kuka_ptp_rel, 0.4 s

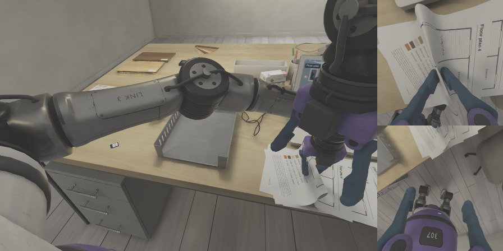R joints 107 6 -87 85 -74 96 -101, 444 31 276, 0 0 -100, 0 -100 0, 100. L joints 89 0 -121 36 110 -70 76, 663 105 35, 7 6 -100, 67 -74 0, 5. Torso joints 164. Camera 206 -53 519, 34 71 -62, 87 -49 -8

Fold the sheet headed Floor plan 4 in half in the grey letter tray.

R: PTP_REL {A1 -0.01, A2 -0.05, A3 0.18, A4 -0.12, A5 -0.03, A6 0.20, A7 -0.02}
L: PTP_REL {A1 8.46, A2 2.48, A3 -0.02, A4 6.06, A5 3.24, A6 -4.56, A7 1.48}
L: GRIP(4.3)
SET_torso({t1 -1.1})
